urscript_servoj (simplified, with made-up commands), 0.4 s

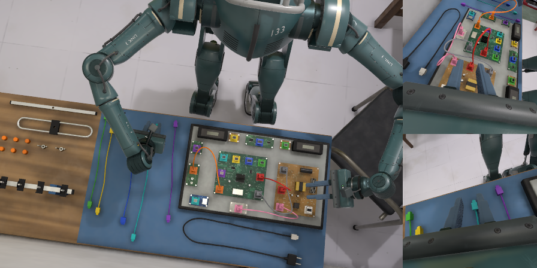R joints 87 45 -107 80 -62 108 39, 375 -283 66, -72 1 -70, 5 100 -3, 27. L joints 72 61 -72 81 131 -68 106, 532 248 160, 14 -79 -59, -99 -15 -3, 26. Torso joints 314. Base. Camera 666 -87 1420, -21 -2 -98, -14 99 1
right: servoj([1.5220, 0.7854, -1.8725, 1.4049, -1.0822, 1.8875, 0.6727])
right: rq_move(193)
left: servoj([1.2533, 1.0612, -1.2497, 1.4111, 2.2830, -1.1828, 1.8565])
left: rq_move(195)
set_torso([0.314])
set_base([0.000, 0.000, 0.0000])

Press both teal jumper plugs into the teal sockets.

right: servoj([1.4734, 0.7708, -1.8727, 1.3735, -1.1047, 1.8444, 0.6238])
